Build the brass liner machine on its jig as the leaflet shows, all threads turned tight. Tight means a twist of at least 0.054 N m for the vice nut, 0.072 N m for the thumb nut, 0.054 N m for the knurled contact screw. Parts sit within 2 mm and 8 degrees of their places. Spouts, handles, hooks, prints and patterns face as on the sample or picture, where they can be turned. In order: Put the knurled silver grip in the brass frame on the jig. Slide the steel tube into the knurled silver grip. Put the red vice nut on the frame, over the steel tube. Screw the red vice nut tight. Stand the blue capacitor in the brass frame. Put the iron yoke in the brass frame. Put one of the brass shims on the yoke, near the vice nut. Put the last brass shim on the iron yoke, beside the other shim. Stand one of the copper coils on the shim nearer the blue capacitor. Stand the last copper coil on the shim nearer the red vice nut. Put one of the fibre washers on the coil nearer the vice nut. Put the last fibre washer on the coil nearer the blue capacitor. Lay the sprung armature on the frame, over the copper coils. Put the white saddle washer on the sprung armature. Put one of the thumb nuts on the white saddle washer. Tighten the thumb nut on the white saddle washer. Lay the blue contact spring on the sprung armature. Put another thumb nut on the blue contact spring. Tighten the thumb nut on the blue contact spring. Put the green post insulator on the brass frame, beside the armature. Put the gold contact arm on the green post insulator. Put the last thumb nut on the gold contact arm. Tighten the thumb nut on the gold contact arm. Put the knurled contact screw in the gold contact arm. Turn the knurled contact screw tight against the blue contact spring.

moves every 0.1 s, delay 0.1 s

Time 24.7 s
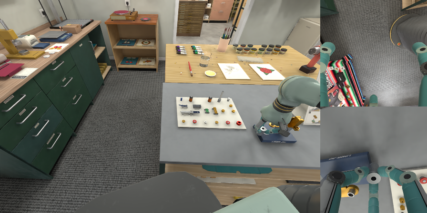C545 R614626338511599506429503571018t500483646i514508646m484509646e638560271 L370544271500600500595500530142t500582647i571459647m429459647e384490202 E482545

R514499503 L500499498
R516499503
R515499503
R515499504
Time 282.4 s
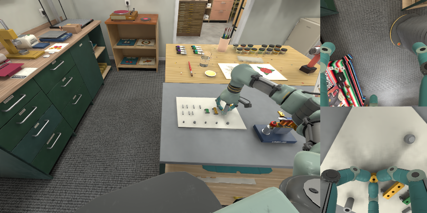C545 R587640377500600500400500491012t500486633i513507633m488507633e614576312 L370544271500600500595500530142t500582647i571459647m429459647e384490201 E482545

Rt500502499
hold
hold
R500488499
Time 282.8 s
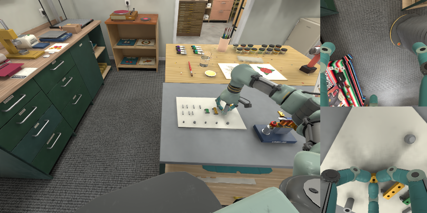C545 R587640377500600500400500491012t500486632i512507632m488507632e614576312 L370544271500600500595500530142t500582647i571459647m429459647e384490201 E482545

R501477497500498500500
R506463491500490500500m503498498
R512457482500480500500
R520457474500470500500
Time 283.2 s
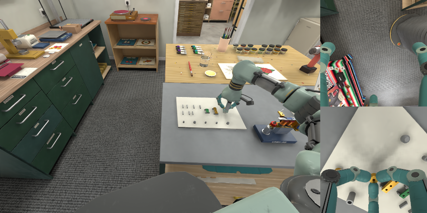C545 R588634377500600500401500488011t500486632i512507632m488507632e615573311 L370544271500600500595500530142t500582647i571459647m429459647e384490201 E482545

R524461468500464500500i496498498
R526466465500461500500
R527468465499460500500m504498498
R526469465499460500500
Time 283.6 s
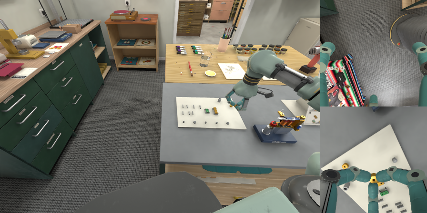C545 R595620367500600501413501451011t500486632i512507632m488506632e624566302 L370544271500600500595500530142t500582647i571459647m429459647e384490201 E482545

R527469466499459500500t500503498
R528470467500459500500i496497497
R532472469500459500500
R537476472500459500500
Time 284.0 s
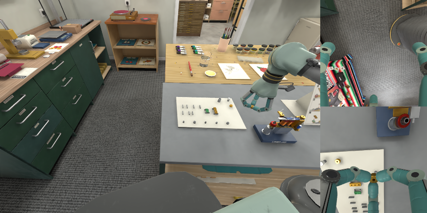C545 R606609354500600501451501413011t500486632i512506632m488506632e633556287 L370544271500600500595500530142t500582647i571459647m429459647e384490202 E482545

R542480476499459500500
R545483479499460500500
R546484481499460500500
R547485481500460500500
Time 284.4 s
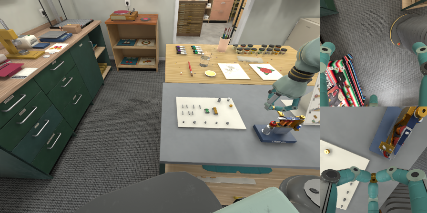C545 R618603347500600500492500400011t500486632i512506632m488506632e636551279 L370544271500600500595500530142t500582647i571459647m429459647e384490202 E482545

R545486481500460500500
R539496485501466500500
R530507491500473500500
R518515498500484499500
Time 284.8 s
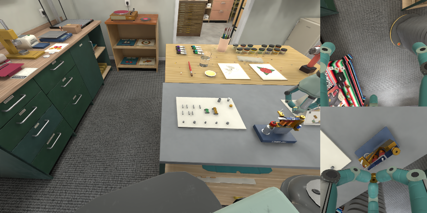C545 R634599341500600500537500407011t500486632i512506632m488506632e638546271 L370544271500600500595500530142t500582647i571459647m429459647e384490202 E482545

R508517502
R501511502
R499505500
R499500499501500500500
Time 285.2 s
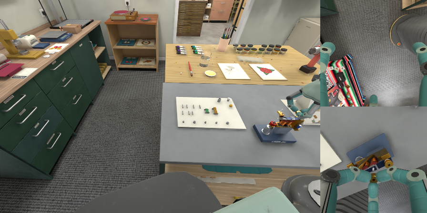C545 R639604341500600500550499413011t500486632i512506632m488506632e638547271 L370544271500600500595500530142t500582647i571459647m429459647e384490202 E482545

hold
hold
hold
R499498499
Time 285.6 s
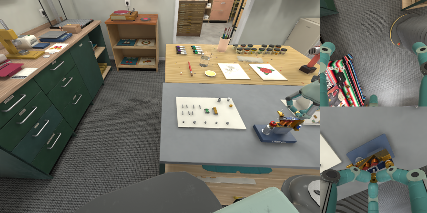C545 R639605341500600500550500413011t500486632i512506632m488506632e638547271 L370544271500600500595500530142t500582647i571459647m429459647e384490202 E482545

hold
R498498499
hold
hold
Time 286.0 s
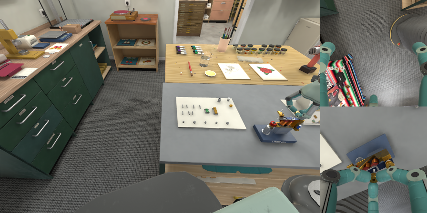C545 R638605341500600500550500413011t500486632i512506632m488506632e638547270 L370544271500600500595500530142t500582647i571459647m429459647e384490202 E482545

hold
hold
R499500498
R499503498
R499505498
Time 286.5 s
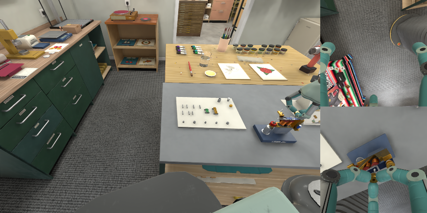C545 R638605341500600500550500413011t500486632i512506632m488506632e638547270 L370544271500600500595500530142t500582647i571459647m429459647e384490202 E482545

R499506498500500499500
R499505498i496498498m505499497
R499505498
R500505498
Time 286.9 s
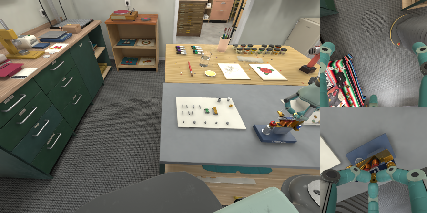C545 R638608341501600500550500413011t500486632i512506632m488506632e638547270 L370544271500600500595500530142t500582647i571459647m429459647e384490202 E482545

R500506498
R500506499
hold
R499501499
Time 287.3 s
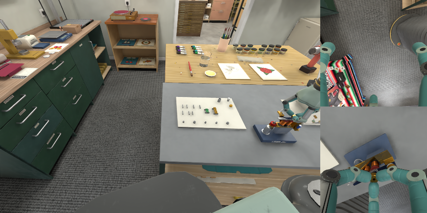C545 R638610341501600500550500413011t500487632i512506633m489507632e638547270 L370544271500600500595500530142t500582647i571459647m429459647e384490202 E482545

R499498499t500502499m503498498
hold
hold
Ri495497496
hold
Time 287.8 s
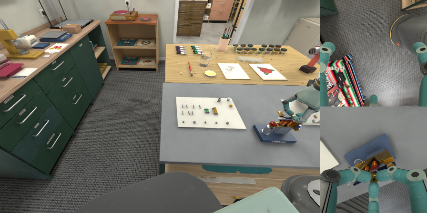C545 R638610341501600500550500413011t500487632i512506633m489507632e638547270 L370544271500600500595500530142t500582647i571459647m429459647e384490202 E482545

hold
Rt500501500i497499499m502499499
Rt500501500i499500500m501500500
Rt500499500i501501500m499501500
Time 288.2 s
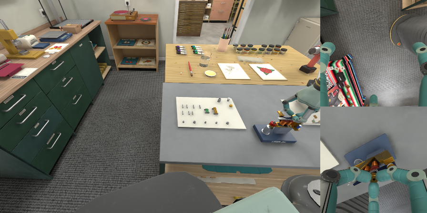C545 R638610341501600500550500413012t500486632i513507633m489507632e638547270 L370544271500600500595500530142t500582647i571459647m429459647e384490202 E482545

Rt500498500i502501500m498501500
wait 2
R500498498502500500500
R500497498506500501500
R500497497508500501500
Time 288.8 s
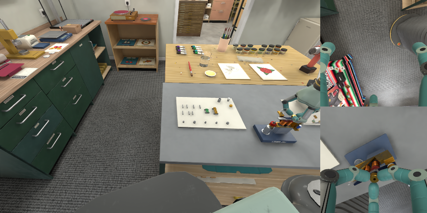C545 R638610341501600501550501413015t500485632i514507633m487508632e638547270 L370544271500600500595500530142t500582647i571459647m429459647e384490202 E482545

hold
R500497498
hold
Rm499500501
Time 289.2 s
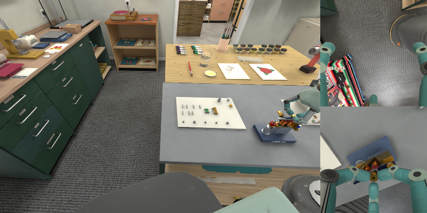C545 R638609341500600508550506414015t500485632i514507633m487508632e639546266 L370544271500600500595500530142t500582647i571459647m429459647e384490202 E482545

Rt500499500i500501500
hold
hold
hold
hold
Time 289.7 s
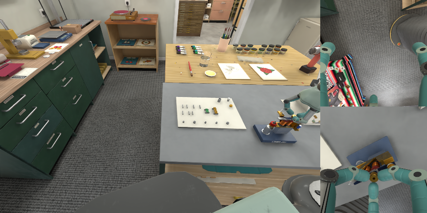C545 R638609341500600507550506414016t500484632i514508633m486508633e639546266 L370544271500600500595500530142t500582647i571459647m429459647e384490202 E482545

R500498498e500504502
Re500504501
hold
hold
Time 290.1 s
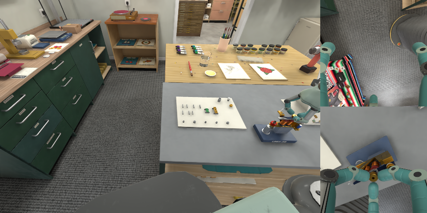C545 R638608341500600507550506414017t500484632i514508633m486508633e639546266 L370543271500600500595500530142t500582647i571459647m429459647e384489202 E482545

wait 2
R500499499t500503500i497498500m503499500
Rt500505500i495497500m504498500
Rm505498500
Rt500499500i495497499m505497500
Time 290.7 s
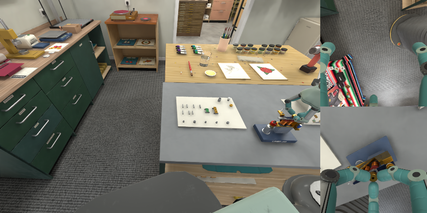C545 R639608341500600507550506414012t500486632i512507633m488507633e639546266 L370543271500600500595500530142t500582647i571459647m429459647e384489202 E482545

Rt500501499i498499498m502498498
Rt500503498i495497496m505497496
R500500499500503500500i495498496
R500499499500522502500t500504498m504498497
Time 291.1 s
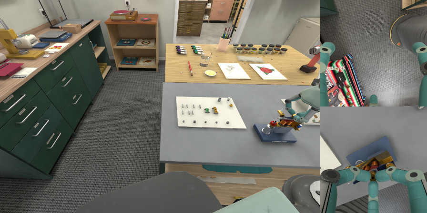C545 R639608341500600508550506414010t500486633i511506633m489506633e639546266 L370543271500600500595500530142t500582647i571459647m429459647e384489202 E482545

R500499499500545503500i496498497
R500499499500564505500
R500499498500571505500e500496500
R500499498500573505500
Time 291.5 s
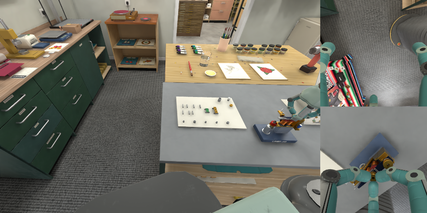C545 R639608341500600507511507401010t500486633i511506633m489506633e639544266 L370543271500600500595500530142t500582647i571459647m429459647e384489202 E482545

R500500498500573505500
R500500498500573505500
R500500498500572505500
R500500498500572505500
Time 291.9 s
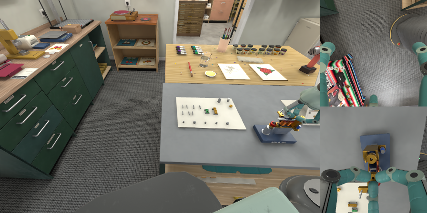C545 R638609341500600507431506428010t500486633i510506632m489506633e639543266 L370544271500600500595500530142t500582647i571459647m429459647e384490202 E482545

R500500498500573506500
R500500498501573506500e498491502
R500500498500573506500
R500499498500572505500i498496498m505497496
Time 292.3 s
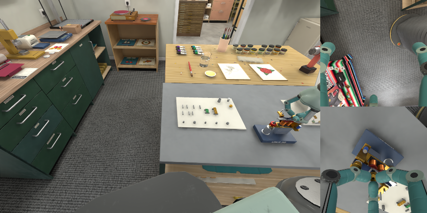C545 R638609341500600507400500507010t500487632i510507632m489506633e638540266 L370544271500600500595500530142t500582647i571459647m429459647e384490202 E482545

R500499498500573505500e498492503
R500499498500573505500
R500500498500573506500
R500500498500572506500
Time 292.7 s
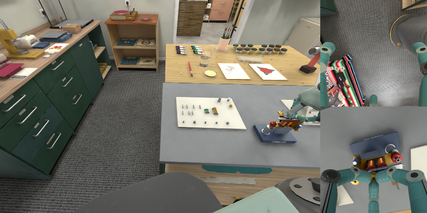C545 R638609341501600507450494586010t500487632i511507633m489507633e637535267 L370544271500600500595500530142t500582647i571459647m429459647e384490202 E482545

R499499498500572505500
R499499498500573505500
R499499498501573505500
R499499498501573506500
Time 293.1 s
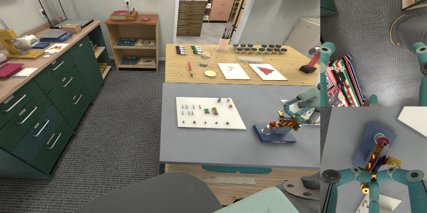C545 R638609341501600507523493597010t500487632i511507633m489507633e635531269 L370544271500600500595500530142t500582647i571459647m429459647e384490202 E482545

R500499498501572505500
R499499498500573506500
R500499498500573505500e488479512
R499499499500573506500
